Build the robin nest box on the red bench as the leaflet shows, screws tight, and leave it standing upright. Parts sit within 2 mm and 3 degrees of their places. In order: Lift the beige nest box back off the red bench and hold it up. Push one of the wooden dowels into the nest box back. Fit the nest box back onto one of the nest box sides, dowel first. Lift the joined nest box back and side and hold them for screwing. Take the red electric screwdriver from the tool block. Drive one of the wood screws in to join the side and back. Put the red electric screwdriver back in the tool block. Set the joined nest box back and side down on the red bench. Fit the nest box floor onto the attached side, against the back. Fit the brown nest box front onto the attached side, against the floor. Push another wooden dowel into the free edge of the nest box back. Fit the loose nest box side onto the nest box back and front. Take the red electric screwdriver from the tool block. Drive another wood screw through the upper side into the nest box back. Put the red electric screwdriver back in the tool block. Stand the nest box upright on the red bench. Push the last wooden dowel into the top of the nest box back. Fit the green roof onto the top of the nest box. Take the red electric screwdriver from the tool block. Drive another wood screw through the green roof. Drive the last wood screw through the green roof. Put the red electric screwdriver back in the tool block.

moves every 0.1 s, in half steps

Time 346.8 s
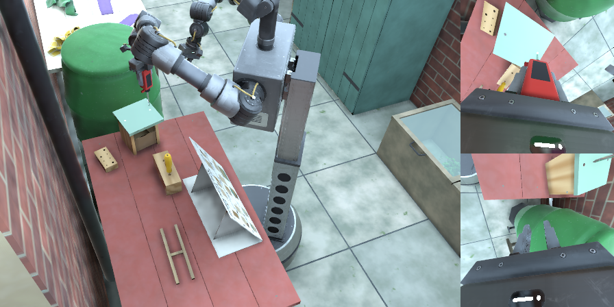C549 R448835663461588471430452448027e497766739 L415810613501600500561500579042e435724556

hold
L500500500
hold
hold
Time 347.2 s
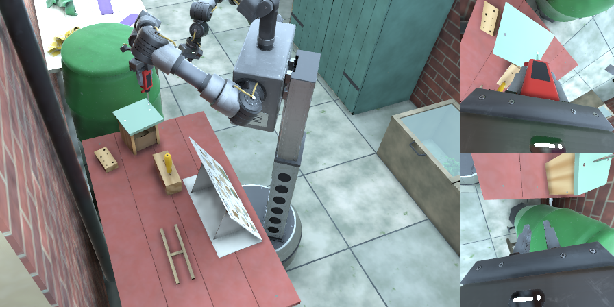C549 R448835663461588471430452448027e497766739 L415811613501600500561500579042e435724556

L510498481500508500500
L516498459500516500500
L527498428500526500500
L536498403500534500500
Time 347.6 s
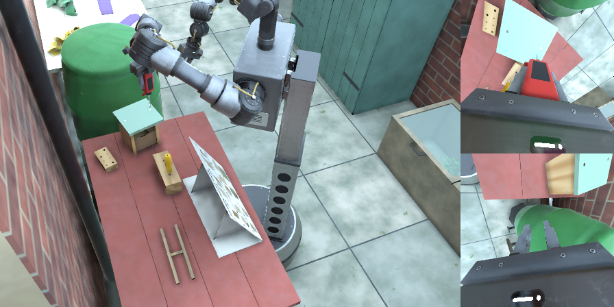C549 R448835663461587471430452448027e497766739 L418811606500600500569500572042e434722548

L543498387500542500500
L546500384500544500500e506480390
L543510392499540498500e506488399
L539524401499532498500e503504409
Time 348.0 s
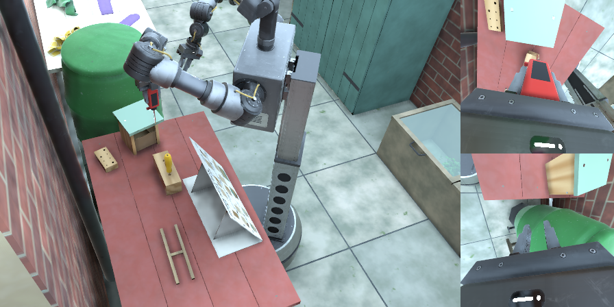C549 R448835662461588471430452448027e497766739 L427812583500600500587500550042e434719526

L532554416499522498500e492528431
L524580432499512498500e481550453
L519598444e475564466
L517598452e475568475
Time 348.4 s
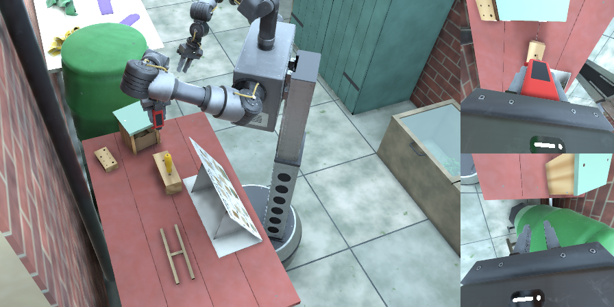C549 R448835663461587471430452448027e497766739 L432827568500600500592500540042e431728514

L515576465
L512552473
L507524487
L504508495
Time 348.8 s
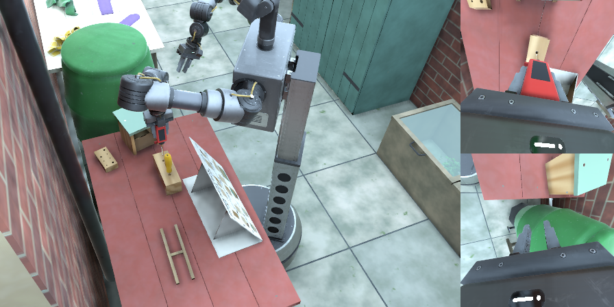C549 R448835663461588472430452448027e497766739 L434839562500600500592500540042e428737511

hold
hold
hold
hold
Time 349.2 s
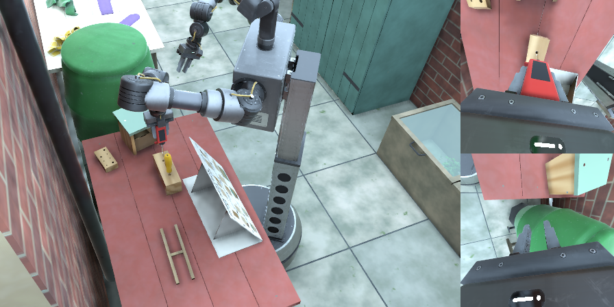C549 R448835663461588471430452448027e497766739 L435839562501600500592500540042e428737511

L500506500
L500516500
L498522501
L497520499499500503500
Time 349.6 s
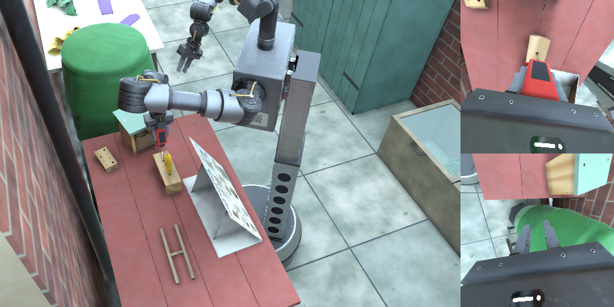C549 R448835663461588472430452448027e497766739 L434843562500600500592500540042e427739512

L499512498
L502506499
L503506501
L501510502
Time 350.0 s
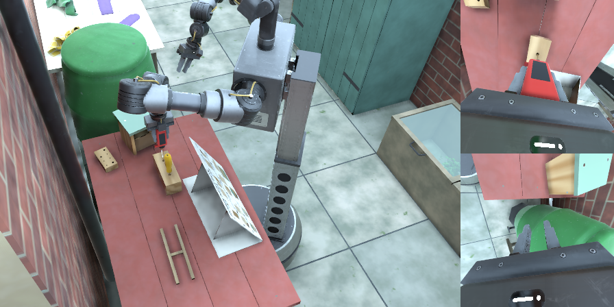C549 R448835663461587472430452448027e497766739 L434845562499600499592501540042e427741512

L500512500
L500510500
L500506500
L500504500
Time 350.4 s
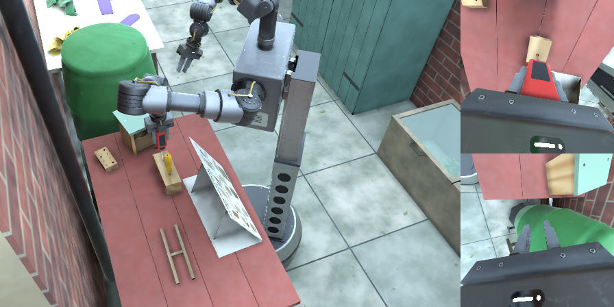C549 R448835663461588472430452448027e497766739 L434847563500600500592500540042e426743513

L500502500500500500500
hold
hold
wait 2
L502508499
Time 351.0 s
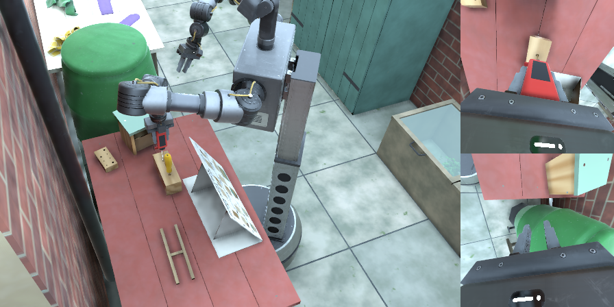C549 R448835663461588471430452448027e497766739 L434847563500600500592500540042e426744513

L502522499
L502540499
L500550500e491538512
L500548500
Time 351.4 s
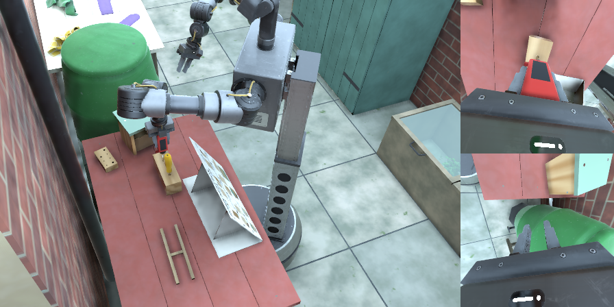C549 R448835663461588472430452448027e497766739 L434855562500600499592500540042e424750514

L500538500e494540501
L500522500e497538495
L500512500500500500528e498524488
L500504500e499510494
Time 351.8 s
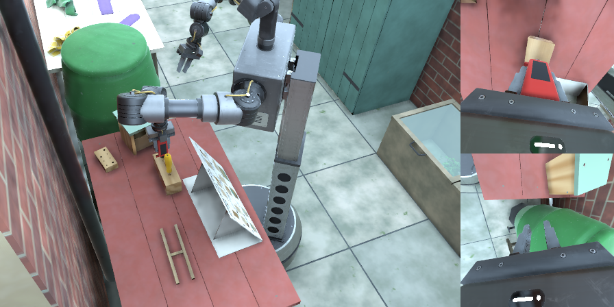C549 R448835663461588472430452448027e497766739 L434861563500600499592500540044e423757514

hold
hold
hold
hold
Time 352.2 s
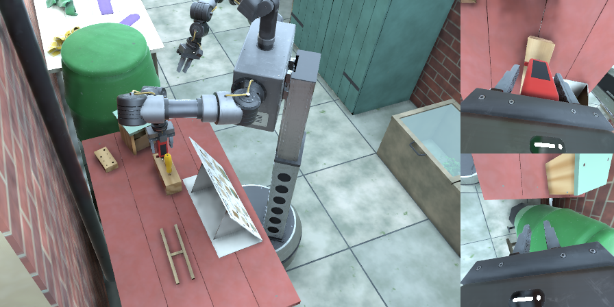C549 R448835663461587471430452448027e497766739 L434861563500600499592500540070e423757514

L500486500
L500470500
L500446500
L502430499
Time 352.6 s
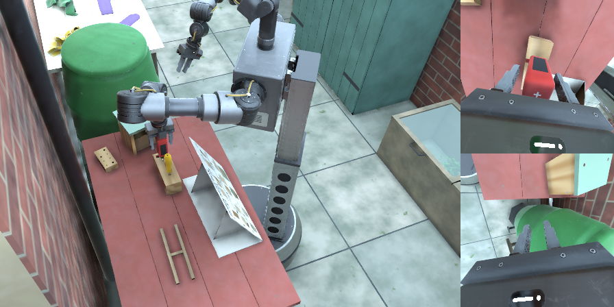C549 R448835663461588471430452448027e497766739 L434853563500600500592501540070e424753513

L502420499
L502420499
L500438500
L497452499
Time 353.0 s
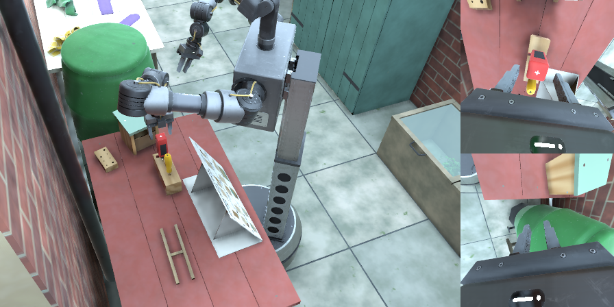C549 R448835663461587471430452448027e497766739 L434839563500600500592501540070e427741510

L487452493e517460486
L474440489e522452474
L465432487e525452470
L468436488e522458474
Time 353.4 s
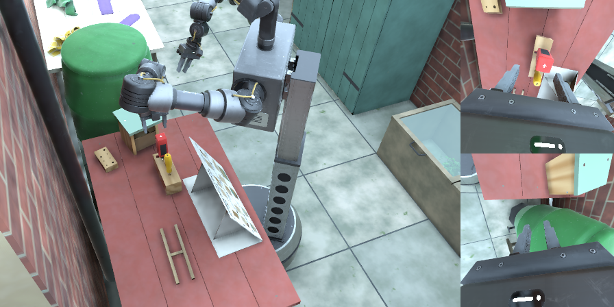C549 R448835663461587471430452448027e497766739 L429827560500600500592500540070e431733506

L480460493
hold
hold
L500500500
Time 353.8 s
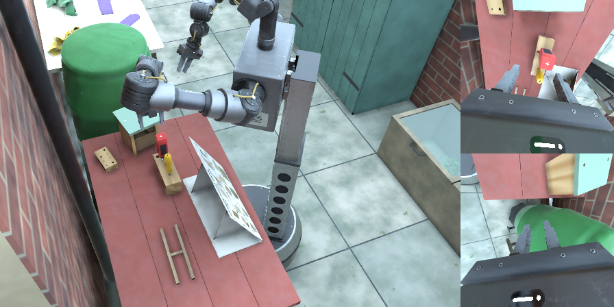C549 R448835663461588471430452448027e497766739 L427823560500600499592500540070e433730504

hold
hold
hold
hold
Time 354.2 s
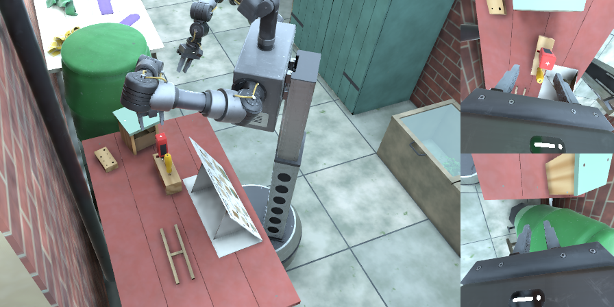C549 R448835663461587472430452448027e497766739 L427823560500600499592500540070e433729504

hold
hold
hold
hold
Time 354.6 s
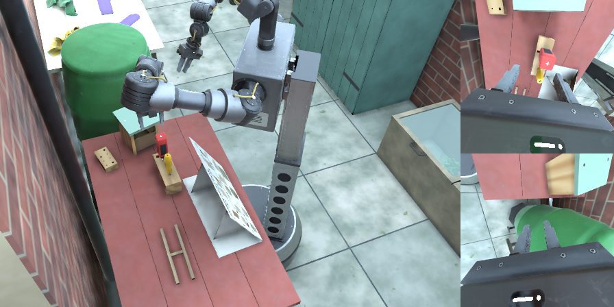C549 R448835663461588471430452448027e497766739 L427823560500600499592500540070e433730504

hold
hold
hold
hold
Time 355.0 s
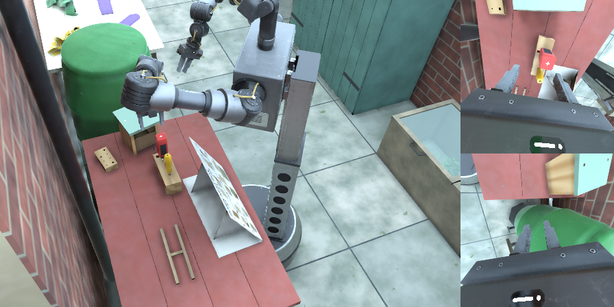C549 R448835663461587472430452448027e497766739 L427823560500600499592500540070e433730504

done
